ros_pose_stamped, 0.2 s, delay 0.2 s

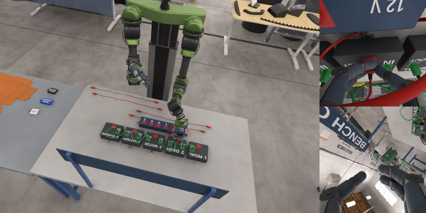R 569 16 448, 68 71 -17, -60 41 -69, 23, tips 0 -21 146, 12 19 147, -12 20 146. L 652 287 71, 62 4 -79, 9 99 12, 5, tips 0 12 142, 12 -1 141, -12 -19 148. Base. Camera 1325 208 1203, -63 -8 -78, -22 97 8
right_pose: {position: {x: 0.5687, y: 0.0161, z: 0.4476}, orientation: {x: -0.545, y: 0.538, z: 0.011, w: 0.643}}
right_gripper: {position: 0.0233}
right_thumb: {thumb_x: 0.0000, thumb_y: -0.0209, thumb_z: 0.1455}
right_index: {index_x: 0.0115, index_y: 0.0190, index_z: 0.1466}
right_middle: {middle_x: -0.0115, middle_y: 0.0200, middle_z: 0.1465}
left_pose: {position: {x: 0.6522, y: 0.2866, z: 0.0707}, orientation: {x: 0.064, y: 0.943, z: 0.043, w: 0.324}}
left_gripper: {position: 0.0048}
left_thumb: {thumb_x: 0.0000, thumb_y: 0.0118, thumb_z: 0.1421}
left_index: {index_x: 0.0115, index_y: -0.0013, index_z: 0.1413}
left_middle: {middle_x: -0.0115, middle_y: -0.0190, middle_z: 0.1484}
base: {forward: 0.0000, left: 0.0000, turn_left: 0.000}

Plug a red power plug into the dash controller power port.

right_pose: {position: {x: 0.5683, y: 0.0164, z: 0.4477}, orientation: {x: -0.545, y: 0.538, z: 0.010, w: 0.643}}
right_gripper: {position: 0.0239}
right_thumb: {thumb_x: 0.0000, thumb_y: -0.0212, thumb_z: 0.1455}
right_index: {index_x: 0.0115, index_y: 0.0193, index_z: 0.1467}
right_middle: {middle_x: -0.0115, middle_y: 0.0201, middle_z: 0.1465}
left_pose: {position: {x: 0.6520, y: 0.2865, z: 0.0704}, orientation: {x: 0.064, y: 0.943, z: 0.043, w: 0.324}}
left_gripper: {position: 0.0269}
left_thumb: {thumb_x: 0.0000, thumb_y: 0.0205, thumb_z: 0.1446}
left_index: {index_x: 0.0115, index_y: -0.0249, index_z: 0.1471}
left_middle: {middle_x: -0.0115, middle_y: -0.0202, middle_z: 0.1466}
base: {forward: 0.0000, left: 0.0002, turn_left: 0.000}
